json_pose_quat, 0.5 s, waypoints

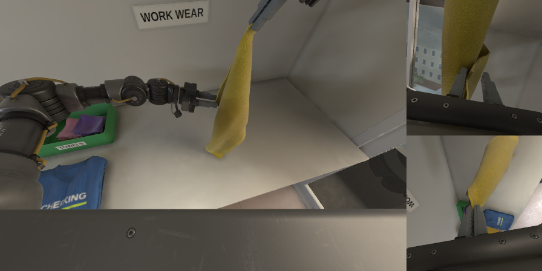R 487 -117 565, 25 43 -87, -81 -40 -44, 3. L 524 -43 310, 0 -98 -21, 100 0 0, 29. Base. Head 0 56. Camera 122 0 669, 56 0 -83, 0 -100 0
{"right": {"position": [0.487, -0.117, 0.565], "rotation": [0.259, -0.837, 0.482, -0.001], "gripper": 0.003}, "left": {"position": [0.524, -0.043, 0.310], "rotation": [0.444, 0.550, 0.548, -0.447], "gripper": 0.029}, "base": [0.000, 0.000, 0.000], "head": [-0.001, 0.977]}

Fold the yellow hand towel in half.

{"right": {"position": [0.487, -0.116, 0.565], "gripper": 0.006}, "left": {"position": [0.524, -0.064, 0.308], "rotation": [0.445, 0.550, 0.549, -0.446]}}
